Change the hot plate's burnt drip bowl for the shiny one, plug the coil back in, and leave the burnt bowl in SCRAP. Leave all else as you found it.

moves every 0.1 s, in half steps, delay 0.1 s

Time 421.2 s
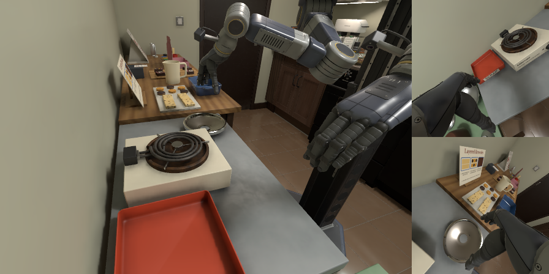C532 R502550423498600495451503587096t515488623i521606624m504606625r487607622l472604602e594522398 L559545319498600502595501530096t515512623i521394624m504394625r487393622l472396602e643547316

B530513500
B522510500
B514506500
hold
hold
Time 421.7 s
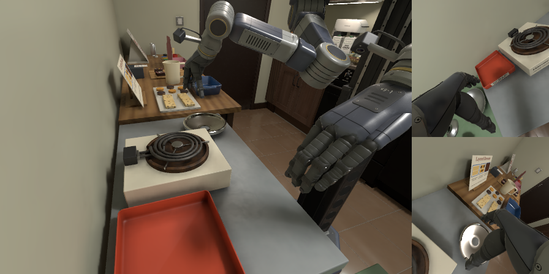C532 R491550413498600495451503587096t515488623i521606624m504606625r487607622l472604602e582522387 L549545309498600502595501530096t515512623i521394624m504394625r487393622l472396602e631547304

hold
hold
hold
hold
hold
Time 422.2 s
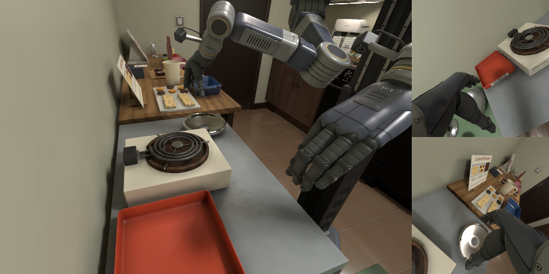C532 R492550414498600495451503587096t515488623i521606624m504606625r487607622l472604602e581522387 L549545310498600502595501530096t515512623i521394624m504394625r487393622l472396602e631547304

hold
hold
hold
Li501500500r500508501l500501501
R500500502 Li502500500m501500500r500538496l502520507
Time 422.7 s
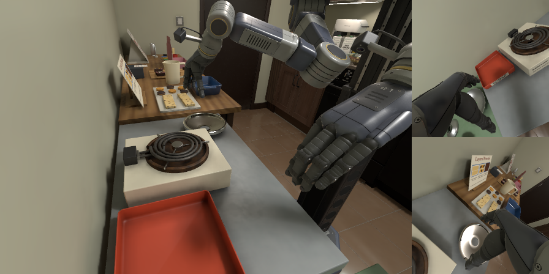C532 R492550414498600495451503587096t515488623i521606624m504606625r487607622l472604602e581522387 L549545310498600502595501530096t515512623i521394624m504394625r487393622l472396602e631547304

Lm502500500r502563471l505552499
Li502500500r502555450l507563472
Lr502529451l505543452
Lr501506472
Ll500500481
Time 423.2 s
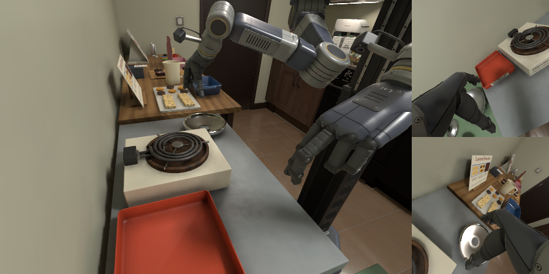C532 R492550414498600495451503587096t515488623i521606624m504606625r487607622l472604602e581522387 L549545310498600502595501530096t515512623i524395624m506394625r489460572l479462571e631547304

Lr501499497
Lr500500498l501500498
Ri501500500r500492501l500499501
Ri502500500m501500500r500462496l502480507 Lr500500499
Rm502500500r502437471l505448498
Ri502500500m502500500r502445450l507437472
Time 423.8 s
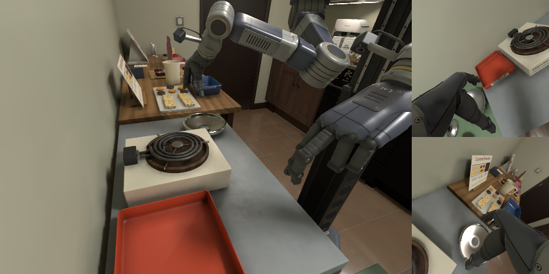C532 R492550414498600495451503587096t515488623i522605624m504606625r487583622l473593607e581522387 L549545310498600502595501530096t515512623i524395624m506394625r490460566l479461560e631547304

Rr502472451l505457452
Rr501495471l503484462
Rl500501482
Rl500501495
Rr500500499l500501497
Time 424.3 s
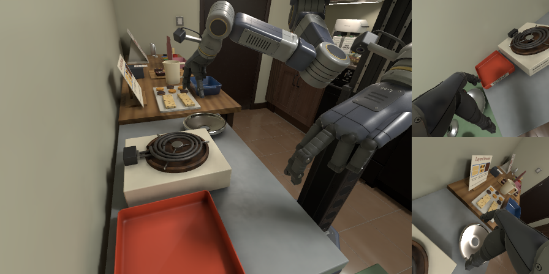C532 R492550414498600495451503587096t515488623i524605624m506606625r490540567l478539562e581522387 L549545310498600502595501530096t515512623i524395624m506394625r490460566l479461560e631547304

R500496500r500500499
R496492497498498502500
R491488494497494506500e493508505
R487482492497492506500e490516509
R486478488497490508500e487514508
R483474483494488509500e487514508
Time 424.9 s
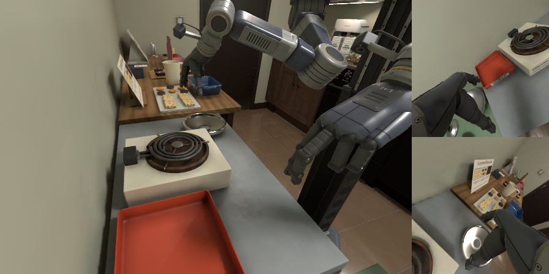C532 R489547412495600493448503585096t515488623i524605624m506606625r490540566l478539560e580523388 L549545310498600502595501530096t515512623i524395624m506394625r490460566l479461560e631547304

R482470477494486509500e482516511
R481466470496482510500e482518513
R481464466498478512500e481522515
R484462461498474512500e479522517
R487462455498470512500e476524520
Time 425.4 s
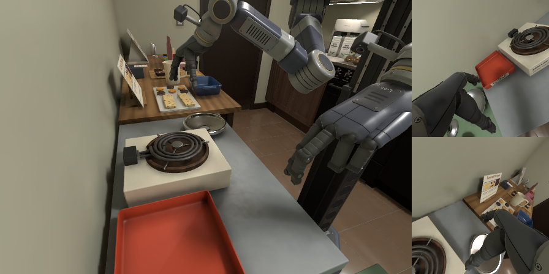C532 R483539404487599489435500576096t515488623i524605624m506606625r490540566l478539560e576528391 L549545310498600502595501530096t515512623i524395624m506394625r490460566l479461560e631547304

R492462448500466512500e476526522
R499466443502462511500e476528524
R506472436507460509500e475526526
R513478433509456510500e475528530
R521484435509456508500e472528534
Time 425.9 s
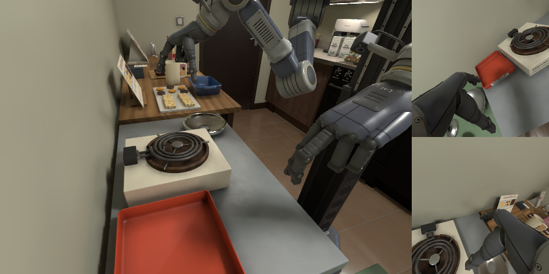C532 R482529388482597486414491549096t515488623i524605624m506606625r490540566l478539560e569535398 L549545310498600502595501530096t515512623i524395624m506394625r490460566l479461560e631547304

R519484444509460510500e468524535
R510480463506470513500e461522540
R501476484499480516500e452520547
R492476497495488517500e448518554
R491484505495492519500e451518561
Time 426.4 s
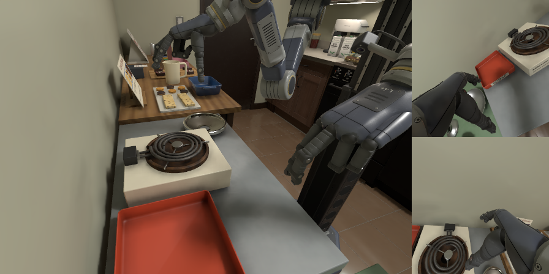C532 R484524374475596487404477518096t515488623i524605624m506606625r490540566l478539560e560542409 L549545310498600502595501530096t515512623i524395624m506394625r490460566l479461560e631547304

R495494505495492517500e459522566
R499506504495492515500e465522567
R503512509498492514500e468520570
R506512515500492514500e472514572
R504510523504492515500e472508572
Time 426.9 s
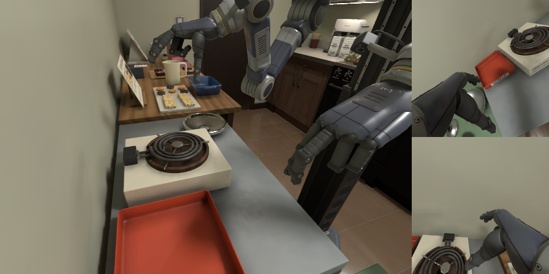C532 R482524375461590482408463512096t515488623i524605624m506606625r490540566l478539560e549548427 L549545310498600502595501530096t515512623i524395624m506394625r490460566l479461560e631547304

R505512529508494513500e474506569
R507516532509494510500e479504567
R509522530509494508500e485502566
R514530529511494506500e489502565
R518534527512492504500e494502562
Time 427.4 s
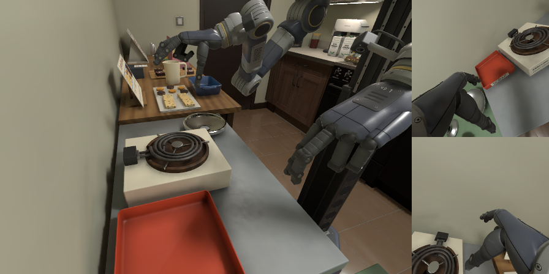C532 R484528382452586485412452503096t515488623i524605624m506606625r490540566l478539560e543550446 L549545310498600502595501530096t515512623i524395624m506394625r490460566l479461560e631547304

R520538528510492500500e498502561
R522542528509492497500e501500555
R524542526509494495500e504500551
R524540524507494495500e505500545
R525540522507494495500e507500542
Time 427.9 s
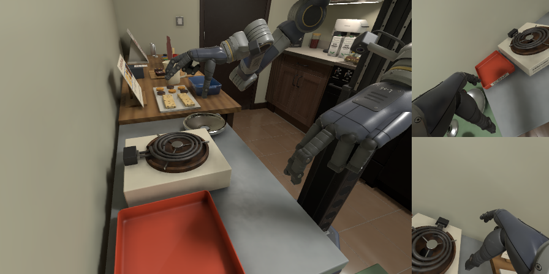C532 R489539389453588490413452493096t515488623i524605624m506606625r490540566l478539560e543550462 L549545310498600502595501530096t515512623i524395624m506394625r490460566l479461560e631547304

R525538520505494493500e508500536
R525532518505496493500e509498530
R524530516505496493500e508498526
R520526515503496494500e508500524
R516520513503498494500e505500517
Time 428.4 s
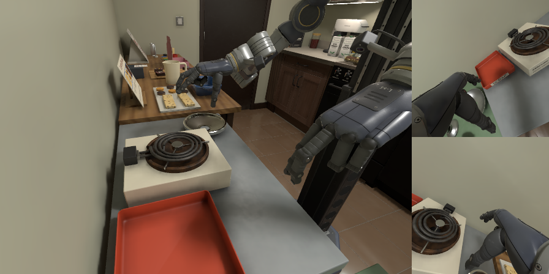C532 R496550394458591492410458486096t515488623i524605624m506606625r490540566l478539560e546550472 L549545310498600502595501530096t515512623i524395624m506394625r490460566l479461560e631547304

R513514510e502498511
R511510506500498498500e503498509
hold
R504500503500500498500
hold
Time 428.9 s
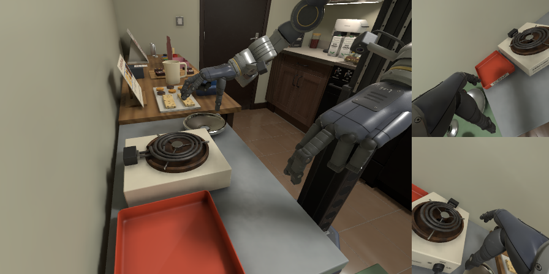C532 R499554396461592493410461484096t515488623i524605624m506606625r490540566l478539560e547550476 L549545310498600502595501530096t515512623i524395624m506394625r490460566l479461560e631547304

hold
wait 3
R501498504
hold
hold
R502502500t500501500i500499500m500499500 L497500504t500499500i500501500m500501500
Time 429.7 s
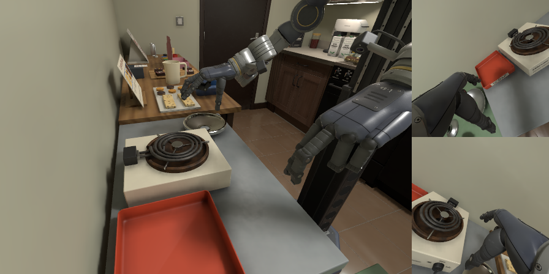C532 R499553397462592493409461484096t515488623i524605624m506606625r490540566l478539560e547550476 L549545310498600502595501530096t515512623i524395624m506394625r490460566l479461560e631547304

R498510500t500509501i500488501m500491500 L479504515t500491501i500512501m500509500
R494520499t500512501i500485501m500488500 L459508528502500502500t500489501i500515501m500512500
R492524499500500502500t500515501i500487500m500488500 L436512542503500505500t500485501i500513500m500512500
R490524498t500512500i500489500m500488500 L420516554503500505500t500488500i500511500m500512500
R490524498t500512500i500488500m500488500 L413516559503500505500t500487500i500512500m500512500
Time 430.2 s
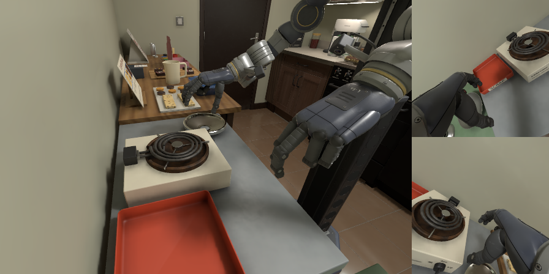C532 R498557396461592493409461484078t515500624i524591625m506595625r490540566l478539560e549551476 L540547315497600504595502530079t515501624i524409625m506405625r490460566l479461560e624547304

R492524499t500514500i500487500m500488500 L414516557503500507500t500487500i500511500m500512500e429488500
R492524499t500513500i500488500m500488500 L414518557503500507500t500494500i500505500m500510500e431486503
R492522499t500511500i500488500m500488500 L414518557503500507500t500496500i500503500m500505500
R496514499t500509500i500488500m500488500 L414516557503500507500t500497500m500504500
Rt500509500i500495500m500488500 L414516557503500505500t500492499i500506499m500504499r500500499l500500499
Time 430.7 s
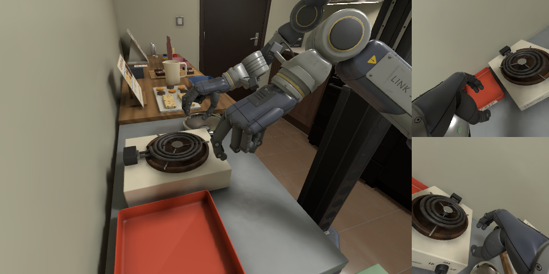C532 R494564395461592493410461484041t515518624i524573625m506577625r490540566l478539560e551553477 L515552331493600507595505530050t515486624i524421625m506421625r490460566l479461560e603544305

Rt500509500i500495500m500495500 L414516557503500505500t500498500i500501500m501501500r500499500
Rt500503500m500495500 L414516555505498507500t500492499i500504500m500504499r500500499e435480528
Rt500501500i500499500m500499500 L414516555505498507500t500502500i500498500m500499500r500500501e436478530
Rt500506498i499496499m500494498r500500499l501500498 L414518555503500507500i500498500e435478536
Rt500502500i500499500m500499500r501500500l500500499 L412518554503500507500e436478542
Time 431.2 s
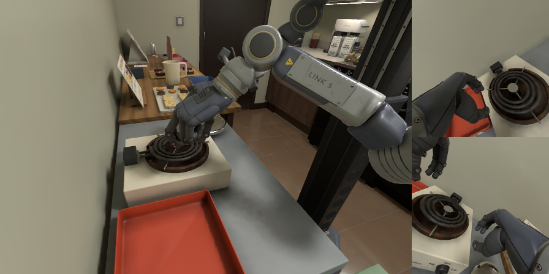C532 R494565395461592493410461484023t515527625i524565625m506566626r490540566l478539560e551553477 L491558347490599510595507531039t515479624i524425625m506425625r490460566l479461559e584539312

Rt500507498i499496499m500497499r500500499 L414516553505500507500e440476545
Rt501511497i499494498m500495498r500500497l500500497 L430512543e453478541
Rt500498500i500501500m500501500r499500500l501500500 L450508532501500504500e466482533
Rt500495502r500500501 L475502516501500504500
Rl500500502
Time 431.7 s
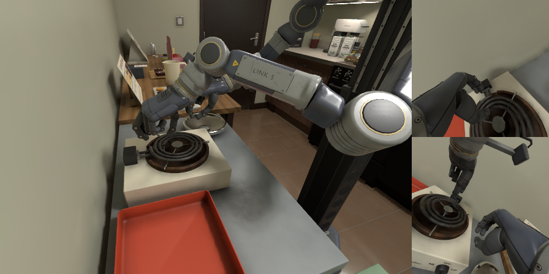C532 R494565395461592493410461484007t516537622i523559624m506560623r490540564l479539558e551553477 L470562360486598513595509530045t515483624i524423625m506423625r490460566l479461559e569532323

Rl500500501
hold
hold
hold
hold
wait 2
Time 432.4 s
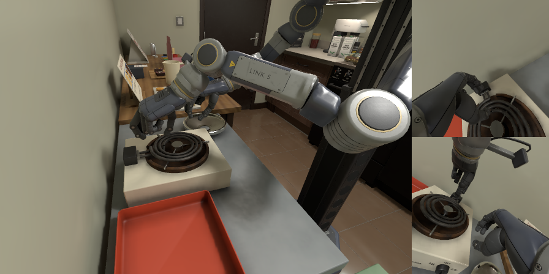C532 R494565395461592493409461484019t515529625i523564625m506564625r490540566l479539560e551553477 L469562361485598513595510530045t515483624i524423625m506423625r490460566l479461559e569532324

R504510501 L504510499
R504524501e505502505 L504520499500498500500
R502532498 L504530499
R502536500 L504534499
R504532501 L502528498
